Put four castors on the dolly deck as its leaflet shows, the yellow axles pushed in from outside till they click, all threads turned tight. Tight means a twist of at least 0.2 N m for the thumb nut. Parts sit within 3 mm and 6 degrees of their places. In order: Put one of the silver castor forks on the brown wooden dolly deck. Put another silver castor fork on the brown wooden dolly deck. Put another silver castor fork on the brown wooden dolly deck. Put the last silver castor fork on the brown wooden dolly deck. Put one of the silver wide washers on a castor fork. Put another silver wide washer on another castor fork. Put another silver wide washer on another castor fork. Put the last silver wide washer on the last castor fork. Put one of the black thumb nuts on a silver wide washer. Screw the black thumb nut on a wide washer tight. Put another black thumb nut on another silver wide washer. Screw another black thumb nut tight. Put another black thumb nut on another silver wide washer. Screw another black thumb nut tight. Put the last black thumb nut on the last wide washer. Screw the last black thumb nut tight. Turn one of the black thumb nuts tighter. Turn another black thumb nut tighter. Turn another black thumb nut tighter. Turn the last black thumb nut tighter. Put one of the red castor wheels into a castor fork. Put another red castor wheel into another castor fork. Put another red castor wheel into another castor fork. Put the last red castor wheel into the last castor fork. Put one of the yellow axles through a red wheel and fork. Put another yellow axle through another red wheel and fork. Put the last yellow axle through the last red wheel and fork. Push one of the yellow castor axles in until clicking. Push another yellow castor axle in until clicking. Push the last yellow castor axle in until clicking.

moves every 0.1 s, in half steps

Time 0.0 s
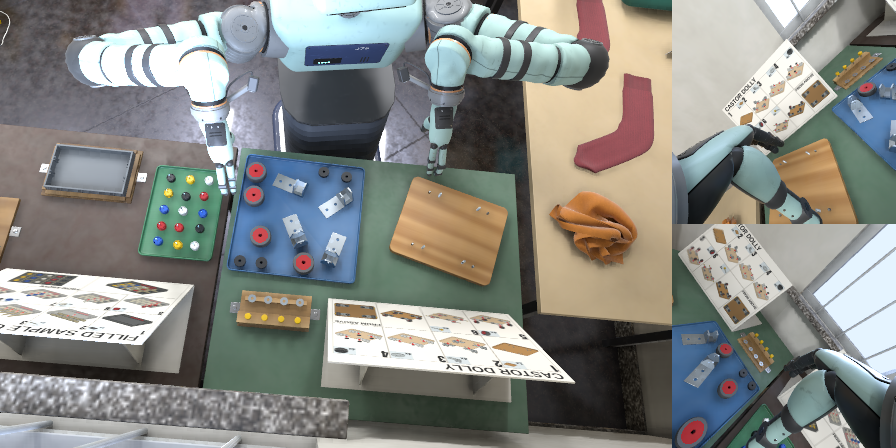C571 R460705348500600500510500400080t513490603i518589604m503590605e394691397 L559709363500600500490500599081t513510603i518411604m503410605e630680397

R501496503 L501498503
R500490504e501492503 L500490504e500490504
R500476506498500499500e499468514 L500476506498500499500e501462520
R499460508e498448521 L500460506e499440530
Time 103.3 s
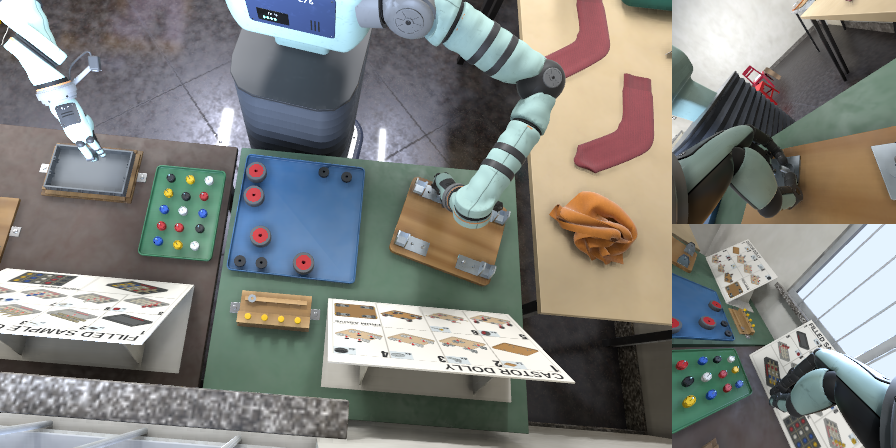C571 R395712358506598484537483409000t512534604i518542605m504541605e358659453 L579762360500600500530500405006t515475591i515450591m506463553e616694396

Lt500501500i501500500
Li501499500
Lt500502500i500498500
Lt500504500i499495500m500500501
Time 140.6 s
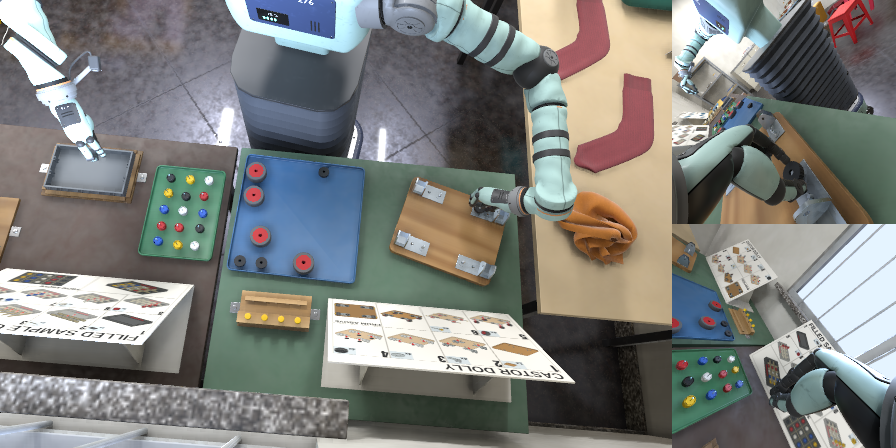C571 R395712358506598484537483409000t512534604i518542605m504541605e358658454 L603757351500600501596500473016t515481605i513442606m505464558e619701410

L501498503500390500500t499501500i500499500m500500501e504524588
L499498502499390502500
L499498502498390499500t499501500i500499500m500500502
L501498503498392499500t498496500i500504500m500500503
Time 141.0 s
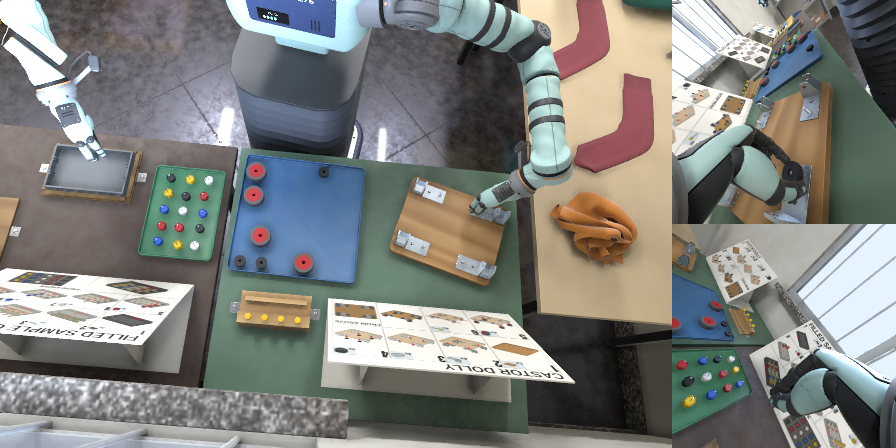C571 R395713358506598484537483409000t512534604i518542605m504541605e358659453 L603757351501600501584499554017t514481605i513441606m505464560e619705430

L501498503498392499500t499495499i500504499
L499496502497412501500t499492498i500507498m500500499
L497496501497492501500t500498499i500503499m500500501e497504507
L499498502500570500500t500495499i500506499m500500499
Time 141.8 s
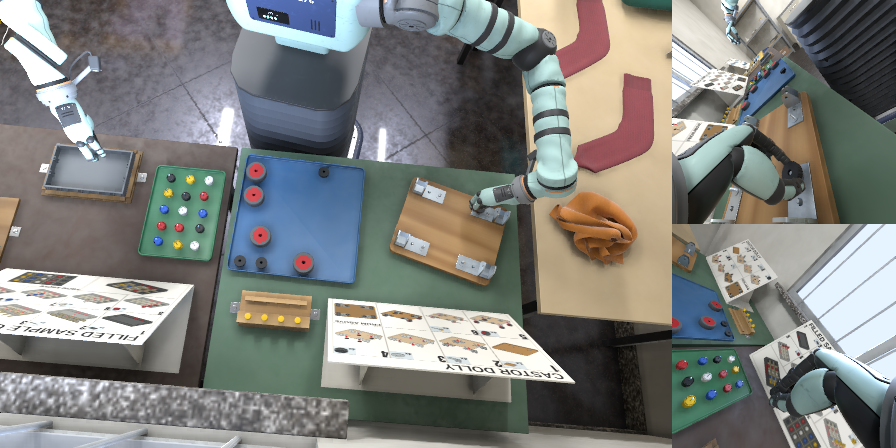C571 R395712358506598484537483409000t512534604i518542605m504541605e358659453 L603757351500600500600500504012t514478604i513444605m506464558e620702422

L499496502501608498500
L500496500501610498500t499495499i501504499
L500496500501610498500t500498500i500501500m500500501
L499496502501588498500t500501500i500499500e484500442
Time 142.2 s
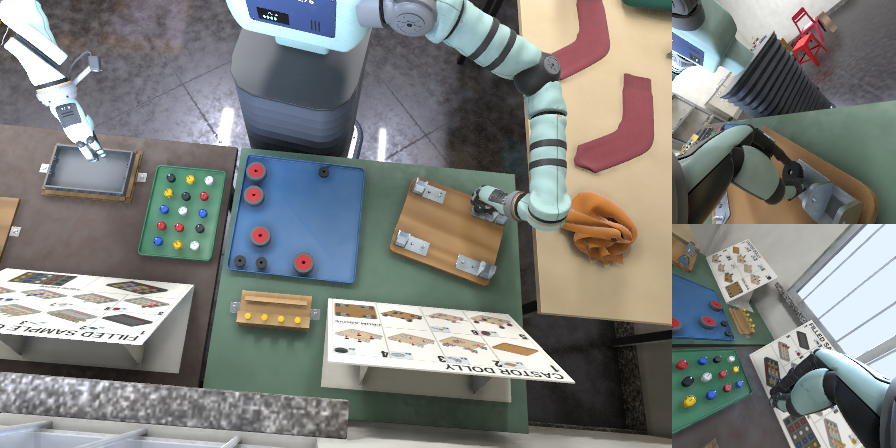C571 R395713358506599484537483409000t512534604i518542605m504541605e358659453 L603757351500600499572500431013t515478605i513443605m506464557e618699404

L499496502503508499500i500499500
L499498504502430501500t499502500i500498500m500500501
L500498504500398500500t500502500
L503498503501392498500
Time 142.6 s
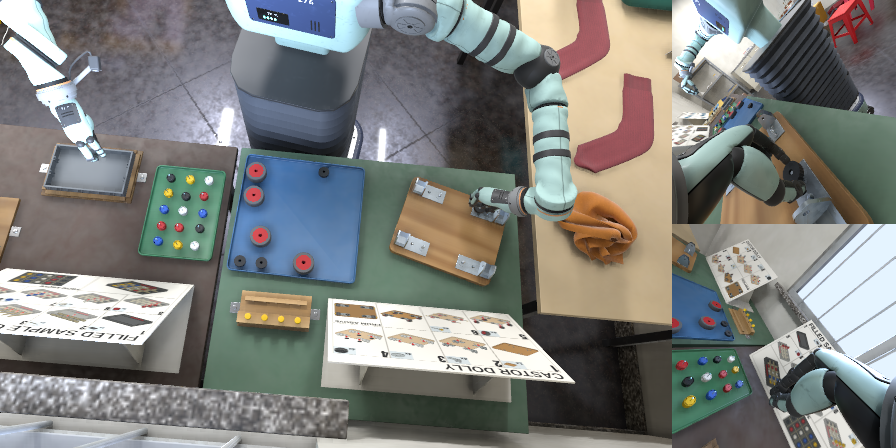C571 R395712358506598484537483409000t512534604i518542605m504541605e358658454 L603757351500600500596500473016t514481605i513441605m506464558e619700410

L501496503500390500500e508518589
L499496502498390499500t499501500i500499500m500500502
L499498502498390499500m500500503
L499498502500392500500t499496500i500504500m500500504
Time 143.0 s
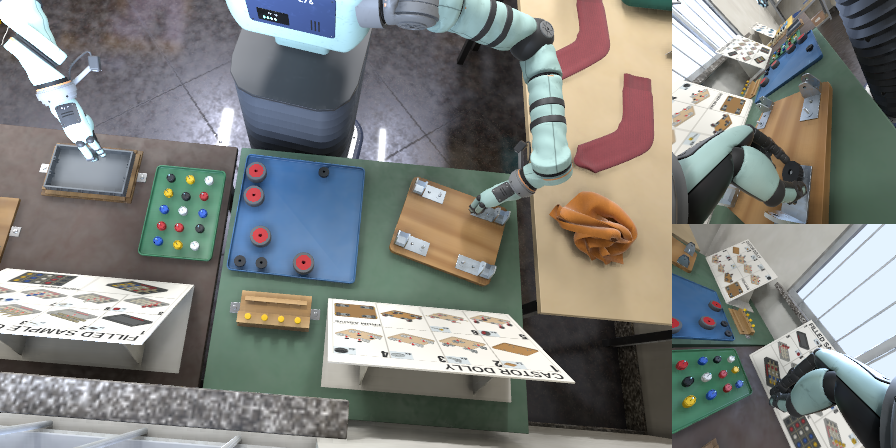C571 R395712358506598484537483409000t512534604i518542605m504541605e358659453 L603757351501600501584499554017t514482605i513440605m506464560e620703430

L501498503500392500500t499495499i500504499m500500502e491504578
L499496502497402501500t500492498i501507498m500500499
L499494502496442500500t500499500i500502500m500499501
L499496502496480500500t500496499i500506499m500499500
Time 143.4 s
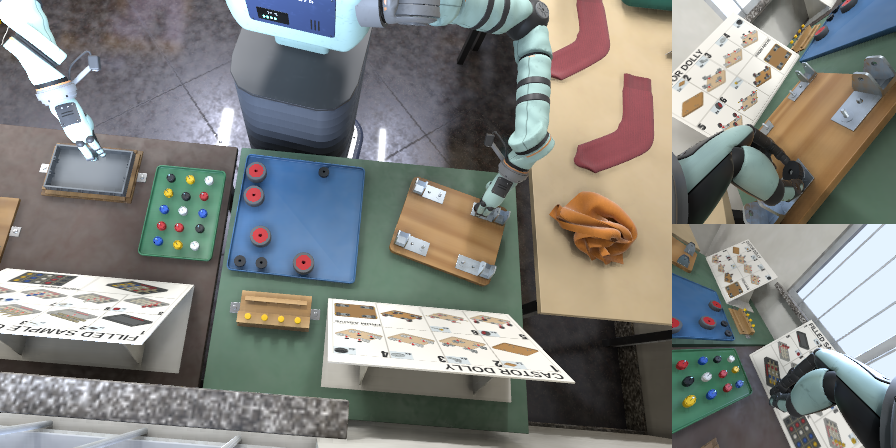C571 R395713358506598484537483409000t512534604i518542605m504541605e358659453 L603757351500600500542500591013t513478604i513443605m506463562e619702442

Lt500494499i500507499m500500498
Lt500496499i500505499
L499498502m500500497
L499500502i501504499m500500498
L499500502500510500500m500500498
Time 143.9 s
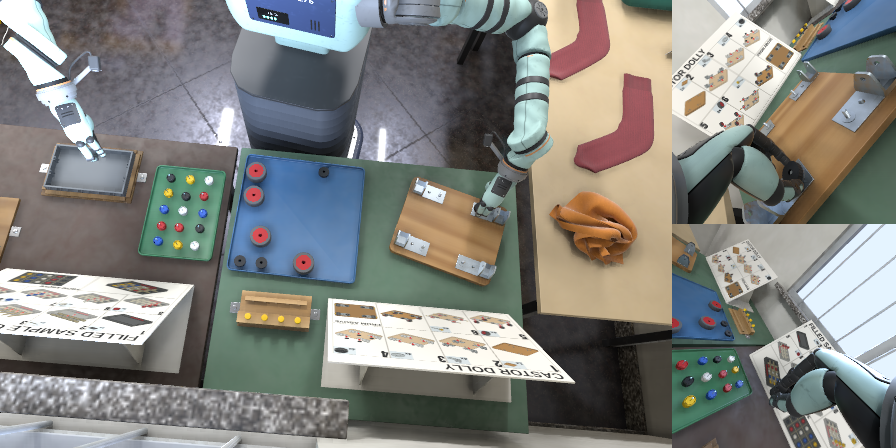C571 R395712358506598484537483409000t512534604i518542605m504541605e358659453 L603757351500600500542501591012t512478604i513444605m506463558e619703443

L501500503503550499500t501496499
L501500503503590499500e508502441
L500500500500606500500
L500498500499610502500
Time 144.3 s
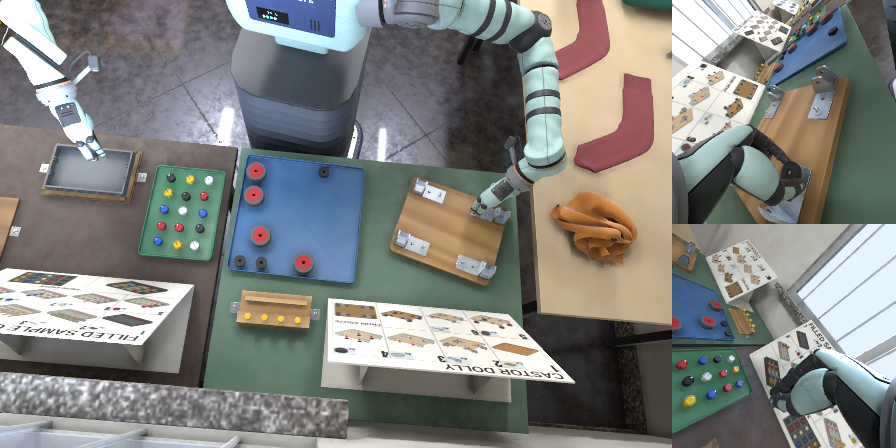C571 R395713358506598484537483409000t512534604i518542605m504541605e358659453 L603758351501600500584499554012t514478604i513444605m506463557e620703432

L500496500499610502500
L500498500500608500500t498495499i500505499m500500499
L500496500501608498500
L499496502501610498500t499496499i500504499
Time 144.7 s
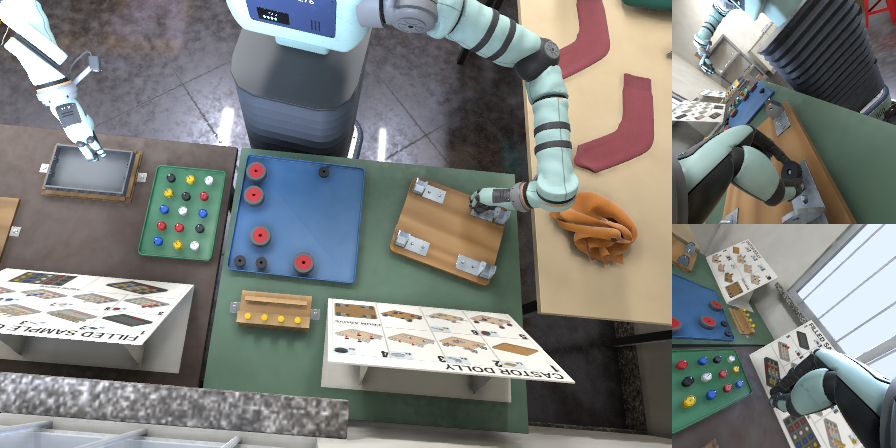C571 R395712358506598484537483409000t512534604i518542605m504541605e358659453 L603758351500600500596500473012t514478604i513444605m506463557e619700412

L499496502500610500500t500499500i501501500
L500496500500588500500t500501500i500499500m500500501
L500496500501506498500t500501500i501498500
L499496502503428499500i500499500e509510538
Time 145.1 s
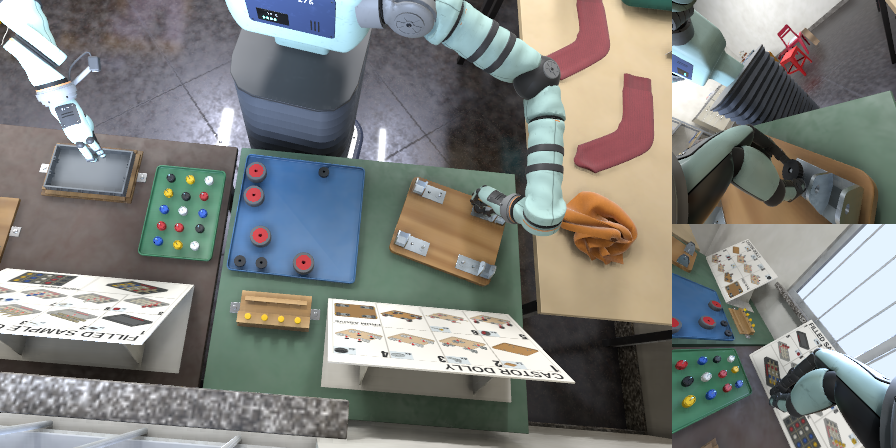C571 R395713358506599484537483409000t512534604i518542605m504541605e358659453 L603758350500600500572500431014t515479604i513442605m506464557e617699403

L500496504500398500500t500501500
L500498504500392500500
L501498503500392500500
L499498502500390500500i500499500
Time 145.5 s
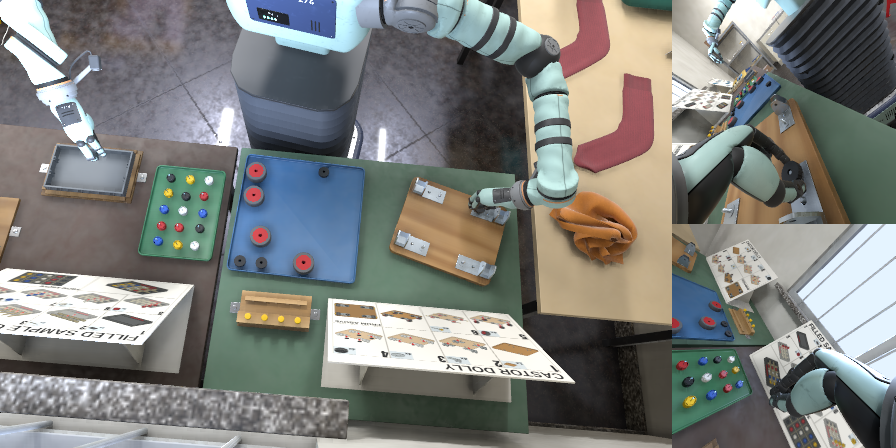C571 R395712358506598484537483409000t512534604i518542605m504541605e358659454 L603758351500600500600500504015t515480604i513442605m506463557e621701419

L499496502500390500500e498514594
L501496503498392499500t498498500i500503500m499500505
L501498503498390499500i500503500
L499496502497412501500t499494499i501506499m500500502
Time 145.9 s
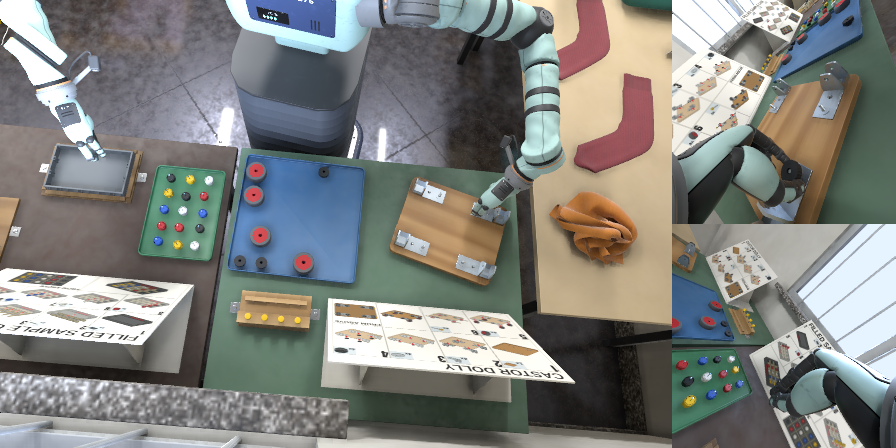C571 R395712358506598484537483409000t512534604i518542605m504541605e358659453 L603758351501600502564498577014t513479604i513442605m505464561e620701438

L499496502497494501500m500500497
L499498502498572499500t500494499i500507498m500500497
L500498500499602502500m500500497
L500496500499608502500m500500497
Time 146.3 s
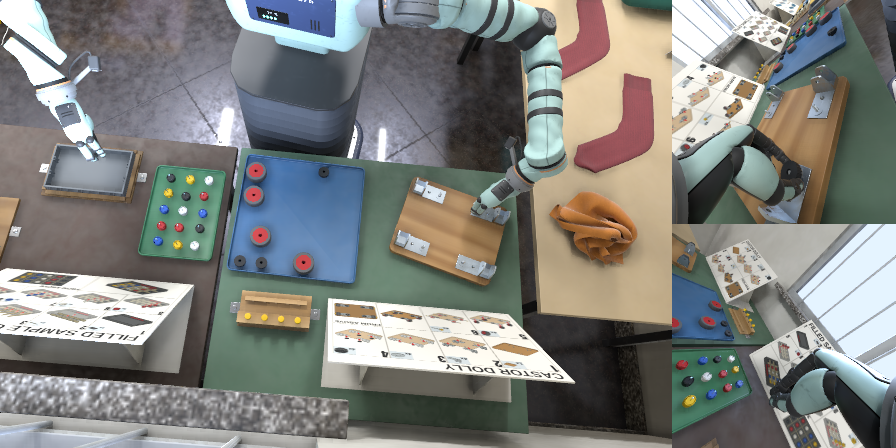C571 R395713358506598484537483409000t512534604i518542605m504541605e358659453 L603758351500600500585500553011t513477604i513444605m505464558e621700432

L499496502500610500500i501506499
L499496502500610500500m500500498
L500496500500608500500m500499498
L499496502501608498500t500496499i501504499
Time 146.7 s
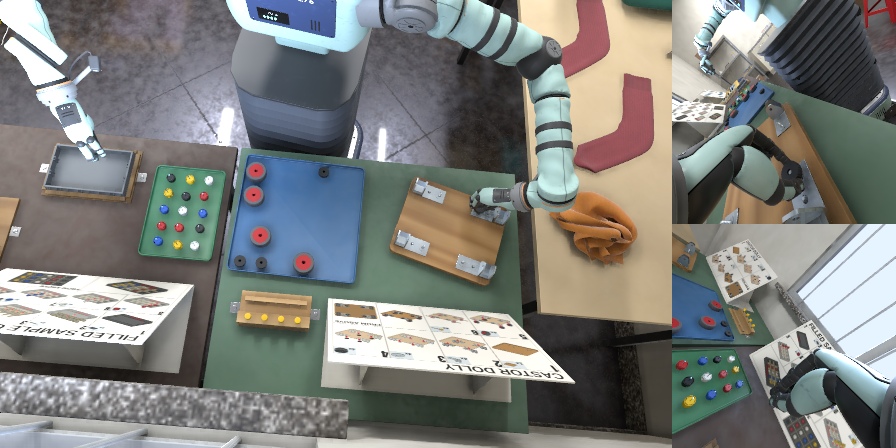C571 R395712358506598484537483409000t512534604i518542605m504541605e358659453 L603758351499600499596501473012t514478604i513444605m505463555e620699412

L499496502501608498500t500499500i500501500m500500501
L500496500501588498500t499500500i500499500
L499496502501508498500t499501500i500498500e497504492
L499496504501430498500t499502500i500498500e510510540
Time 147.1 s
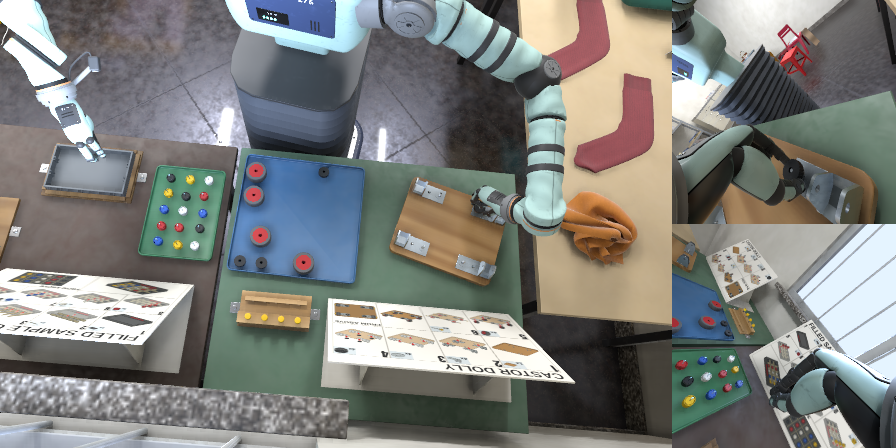C571 R395713358506599484537483409000t512534604i518542605m504541605e358659453 L603758350500600500572500431014t514479604i513442605m505463556e618698403

L500498504500398500500
L501498503500390500500
L501498503500390500500
L499498502500392500500m500500502
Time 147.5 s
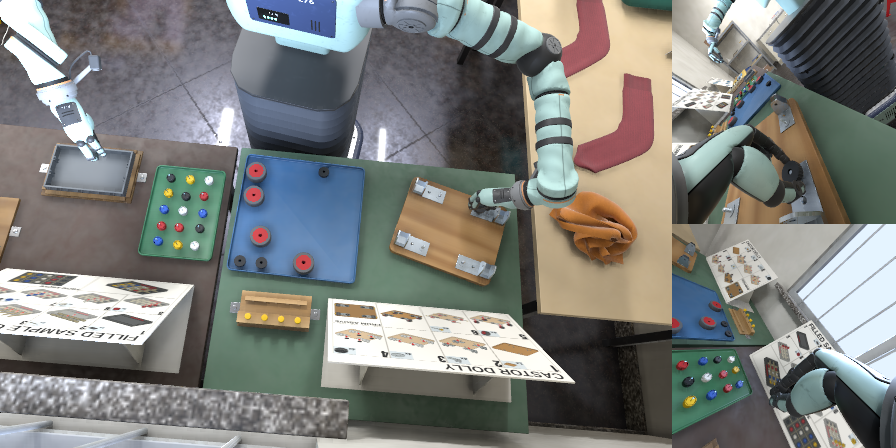C571 R395712358506598484537483409000t512534604i518542605m504541605e358659454 L603758351500600500600500504016t513480604i513441605m505463556e621700419

L499496502500390500500t500501500m500500504
L501496503498390499500t499497500i500503500m500500506e497502589
L501498503498390499500t500497500m500500504
L499496502497412501500t500493499i501507499m500499500
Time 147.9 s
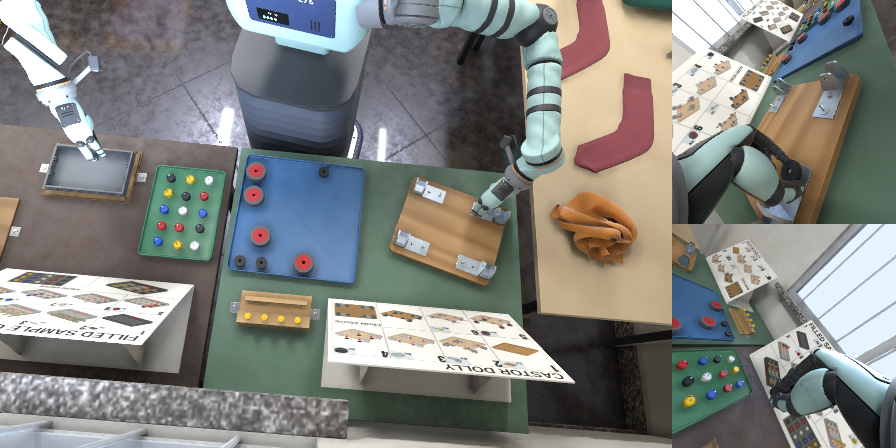C571 R395712358506598484537483409000t512534604i518542605m504541605e358659453 L603758351501600502564498577014t513479604i513442606m505464561e621698437

L497496501497494501500m500500497
L499498502497572501500t500494499i501508498
L500498500499602502500m500500497
L500496500499608502500m500500497
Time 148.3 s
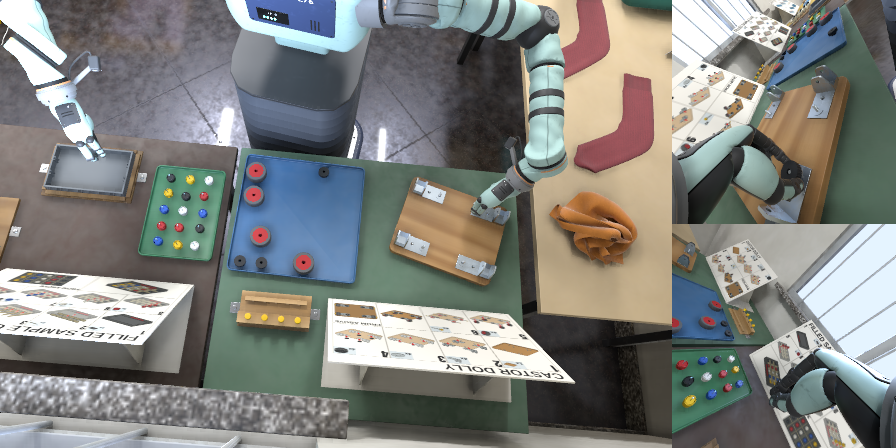C571 R395713358506598484537483409000t512534604i518542605m504541605e358659453 L603758351500600501585500553011t513477604i513444605m505463558e622699432

L499496502500610500500t500494499i501506499
L499496502500610500500m500500497
L499496502500608500500
L499496502501608498500t499495499i500504499m500500499
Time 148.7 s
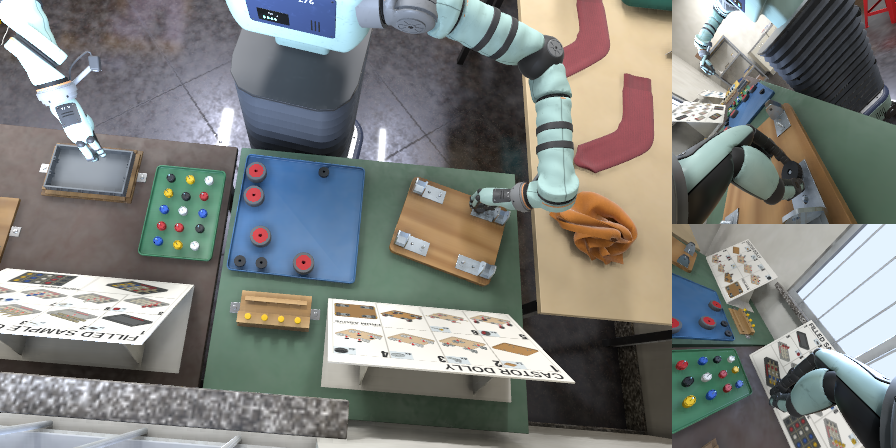C571 R395712358506598484537483409000t512534604i518542605m504541605e358659453 L603758351499600499596501473012t514478605i513444605m505463555e620698412

L499496502501608498500t500498500i500501500m500500501
L500496500501588498500t500501500i500499500
L499496502501508498500i500498500
L499496504501428498500t499502500i500498500m500500501e510508540
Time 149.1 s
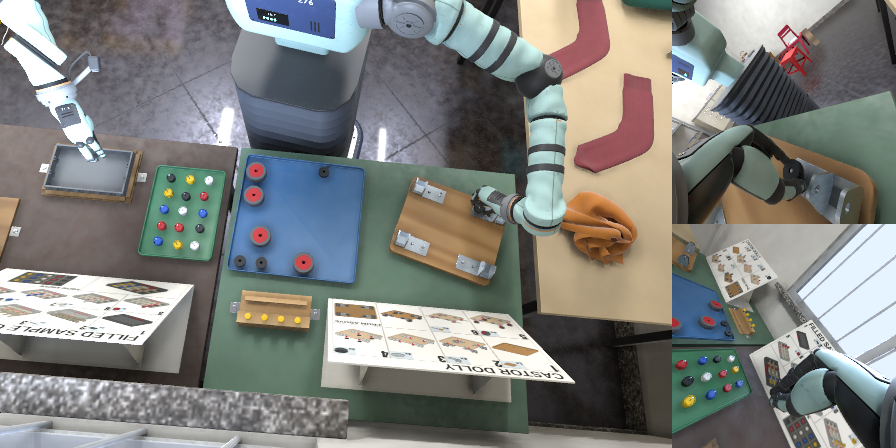C571 R395713358506599484537483409000t512534604i518542605m504541605e358659453 L603758350500600500572500431014t514479605i513442605m505463556e618697402

L500498504500398500500t499502500
L503498503500392500500t500502500
L501498503500390500500
L499498502500390500500i500499500m500500503
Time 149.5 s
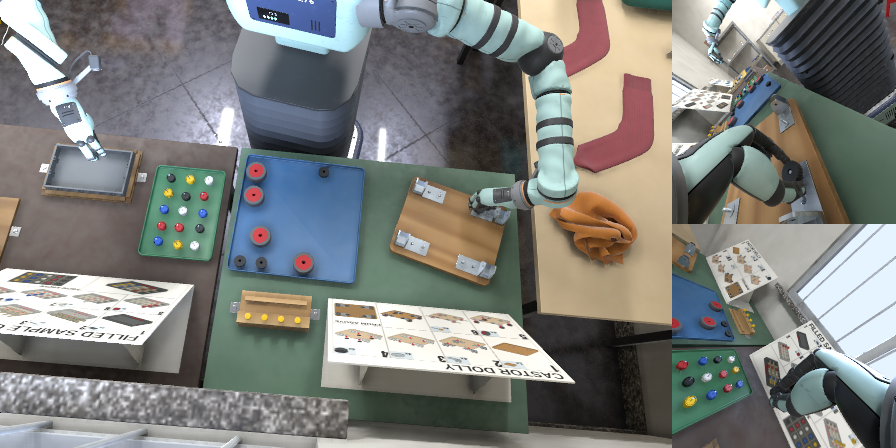C571 R395712358506598484537483409000t512534604i518542605m504541605e358659454 L603758351500600500600500504017t513481605i513441606m505463556e621698419

L499498502500390500500m500500504
L499496502500390500500t499495500i500504500m500500506
L501496503498390499500t499495499i500505499m500500503e499486575
L501496503498402499500t500492498i501508498m500500499
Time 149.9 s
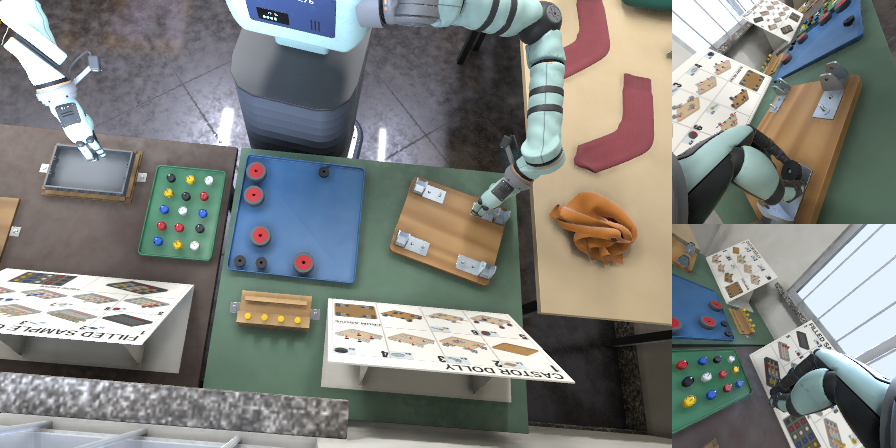C571 R395712358506598484537483409000t512534604i518542605m504541605e358659453 L603758351501600502563498577013t513478605i513442606m505464562e622696437

L497496501496444500500t500499500i500502500m500500501
L497496501496482500500t501496499i501506499m499500500
Lt501493499i501507499m500500498
hold
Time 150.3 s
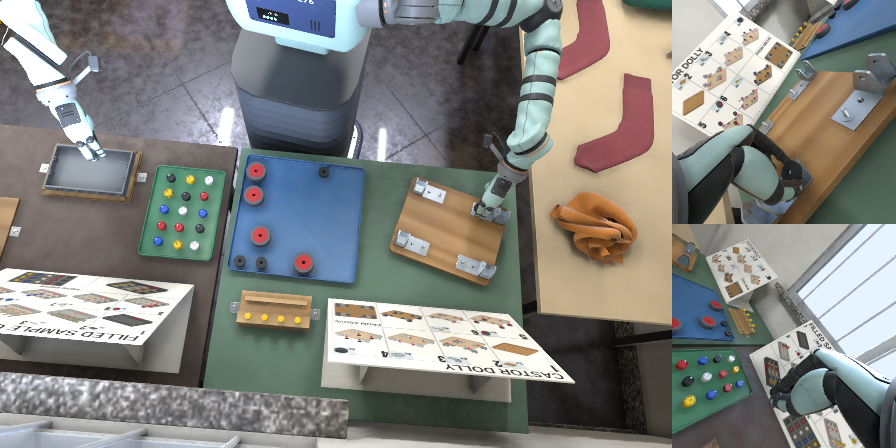C571 R395712358506598484537483409000t512534604i518542605m504541605e358659453 L603758351500600500542500591012t512478604i513444605m505464561e622694441

L499496502m500500497
Lm500500497
Li500507498
L497496501t502493498m500500497
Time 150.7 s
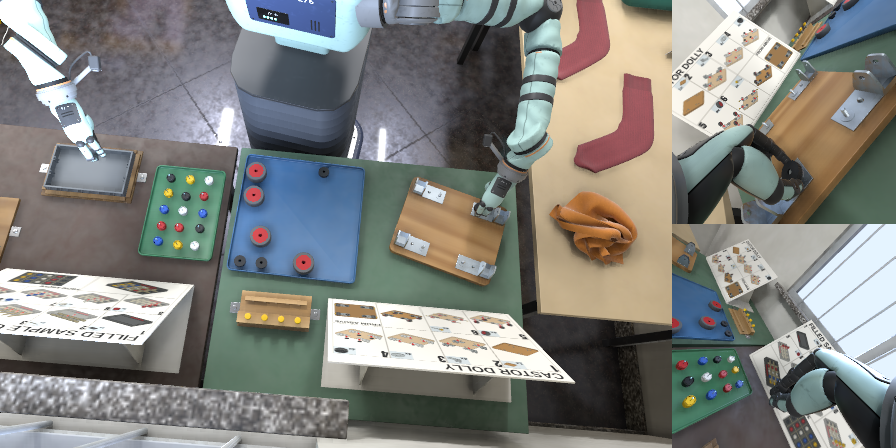C571 R395712358506598484537483409000t512534604i518542605m504541605e358659453 L603758351500600500542500591011t512477604i513444606m505464557e622694441

hold
hold
L499496502502546501500
L499496502500592500500e500522451
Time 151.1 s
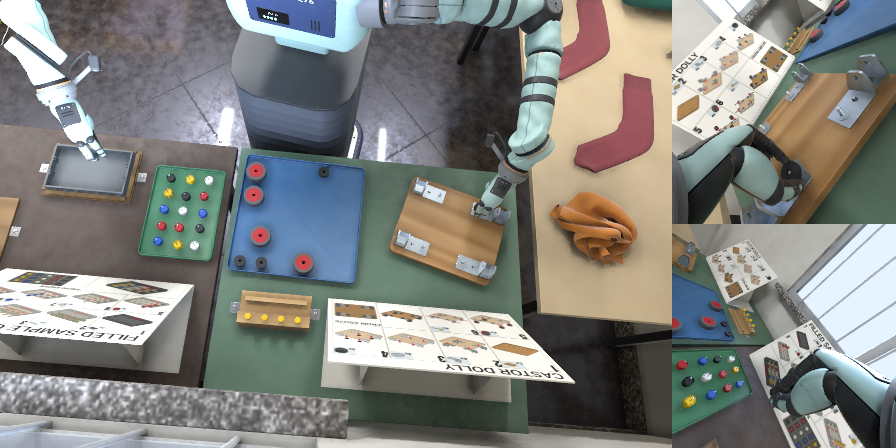C571 R395712358506598484537483409000t512534604i518542605m504541605e358659453 L603758351500600501555499584011t513477604i512444605m505464555e622694438

L500496500499606502500
L497496501499608502500
L497496501500608500500
L497494501500608500500
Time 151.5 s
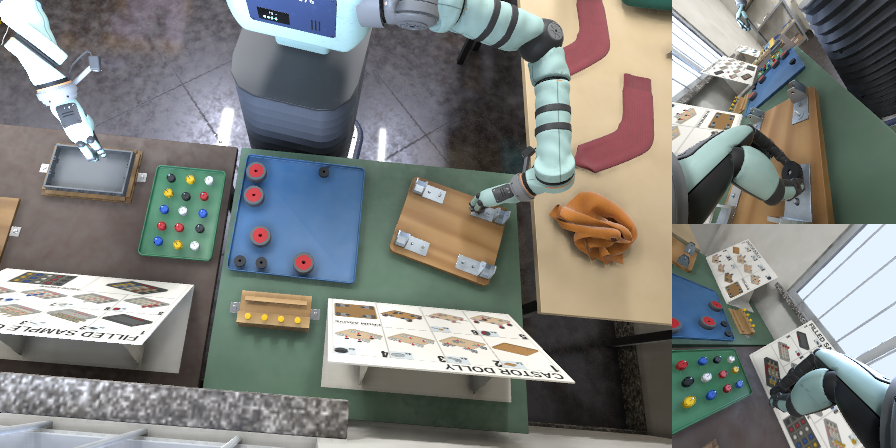C571 R395712358506598484537483409000t512534604i518542605m504541605e358659453 L603758351500600500599500517012t514478604i512445605m505464555e622698422

L497494501501610498500
L499496502501610498500t499495499i501504499m500499499
L499496502501608498500t499498500i500501500m500499500
L499494502501592498500t499500500i500499500m500500501
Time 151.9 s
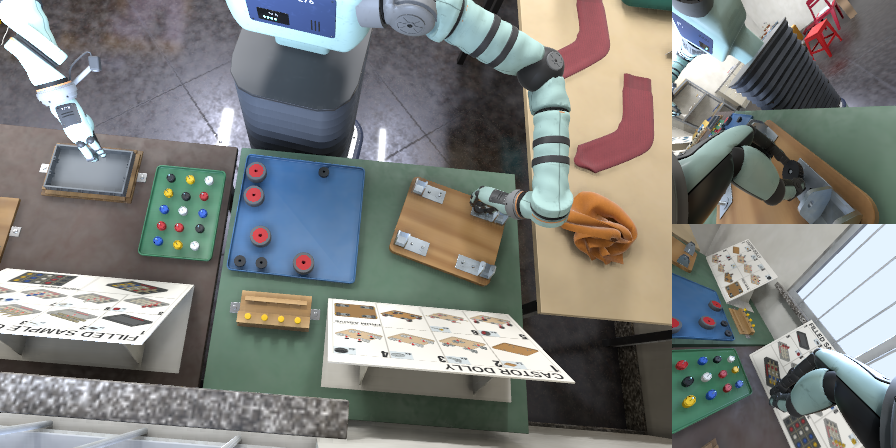C571 R395712358506598484537483409000t512534604i518542605m504541605e358659453 L603758351499600499578500438013t515478604i513444605m505463554e618697404

L499494502503516499500t500501500i500499500m500501501
L499496504503434499500t499502500i500499500
L500498504501398498500t500502500i500498500e516508562
L502498505501392498500
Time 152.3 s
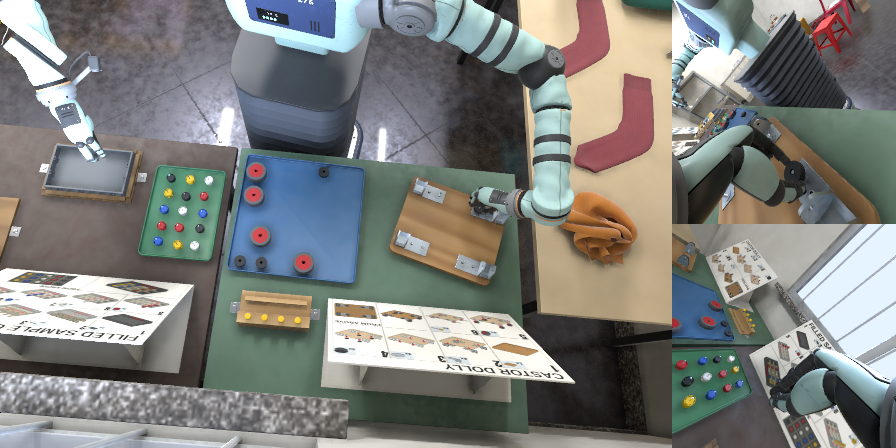C571 R395712358506598484537483409000t512534604i518542605m504541605e358658454 L602757351500600500592500462016t514481605i513442605m505464555e620697409

L501498503500390500500
L499498502500390500500m500500501
L501498503500390500500t499500500i500499500m500500503
L501498503498390499500t498497500i500503500m500500507
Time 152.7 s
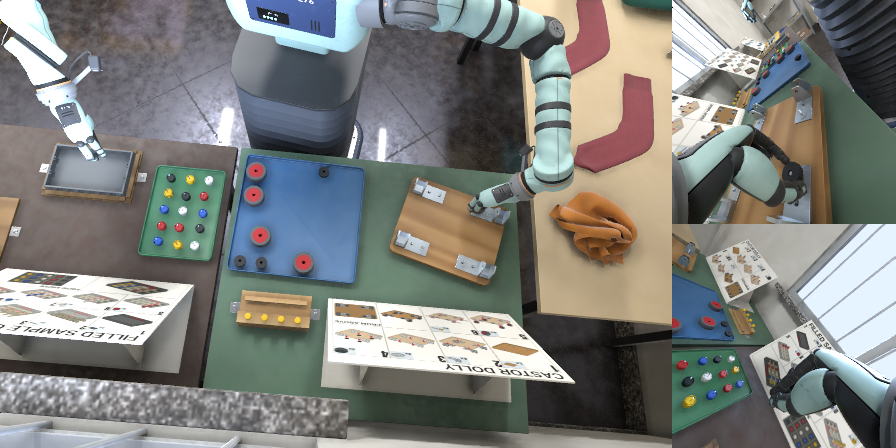C571 R395712358506598484537483409000t512534604i518542605m504541605e358659453 L602758351500600501590499543017t514481605i513441605m505464556e622697428

L501498503498390499500
L499496502498406499500t500493499i501507499m500499502
L499496502497484501500t500499500i500501500m500499501
L499496502497566501500t500497499i500504499e496530473
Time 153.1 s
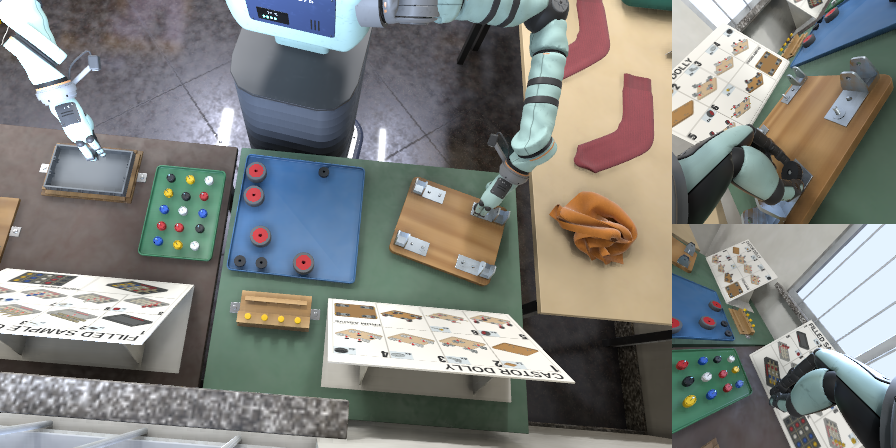C571 R395712358506598484537483409000t512534604i518542605m504541605e358659453 L603758351500600501557499582012t513478604i513443605m505463561e623691437

L498498499497602501500t500494498i501507498m500500498
L498498499499608502500t500494499
L500496500500608500500t499493499m500500497
L500496500500610500500m500500497
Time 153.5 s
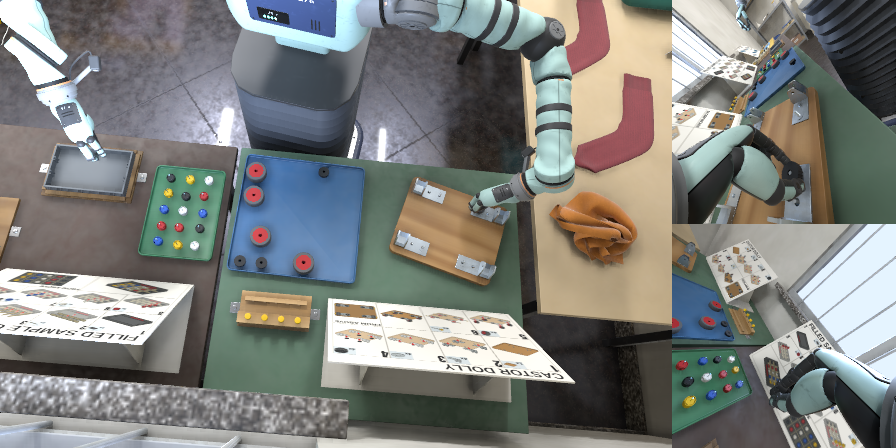C571 R395712358506598484537483409000t512534604i518542605m504541605e358659453 L603758351500600500599500517012t514478604i513444605m505463559e622697422

L499496502500610500500
L499496502501608498500t498495499i500504500
L500496500501608498500t499498500i500501500m500500501
L500496500501594498500t500501500i500499500
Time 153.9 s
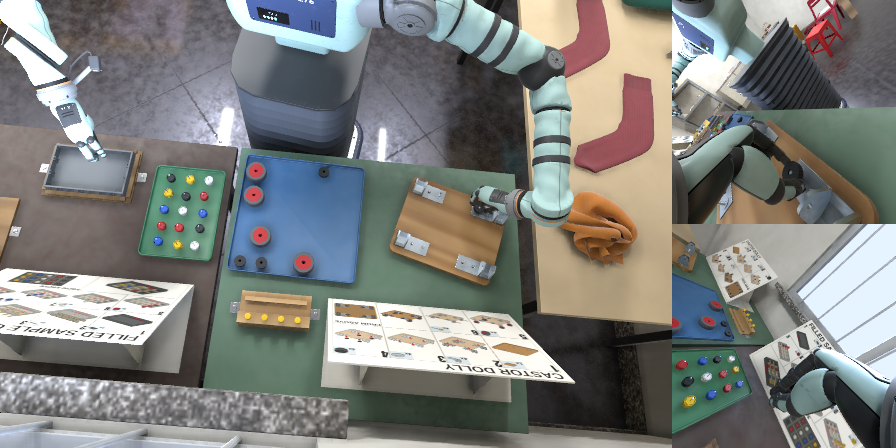C571 R395712358506598484537483409000t512534604i518542605m504541605e358659453 L603758351499600499578501438013t515479605i513444605m506463557e618696404

L497496501501516496500i500499500
L499496502501434496500t500502500i500498500
L502496505501400498500
L502496505500392500500i500499500e517504578
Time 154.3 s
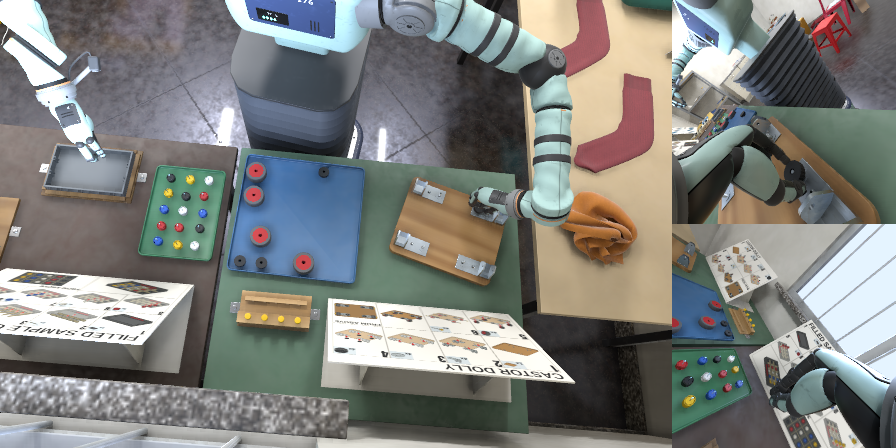C571 R395712358506598484537483409000t512534604i518542605m504541605e358658454 L602757351500600500592500461016t514481605i513442605m506463558e620695408

L501498503500390500500
L499498502500390500500t500501500m500500501
L499498502500390500500m500500502
L501498503498390499500t499496500i500502500m500500504
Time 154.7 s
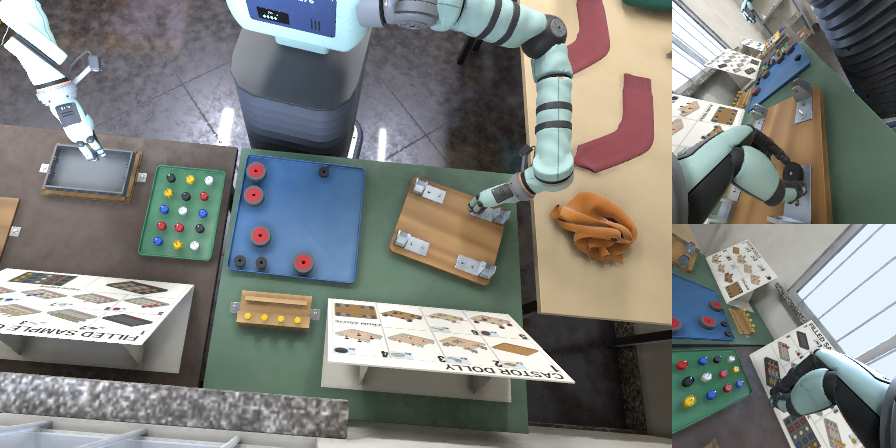C571 R395712358506598484537483409000t512534604i518542605m504541605e358659453 L602758351500600501591499542017t514482605i513442605m506463559e623695427

L503498503498390499500t499496499
L501496503498406499500t499492498i500506498m500500499
L497496501497484501500t499499500i500501500m500500501
L497496501497566501500t500496499i501505499m499500500
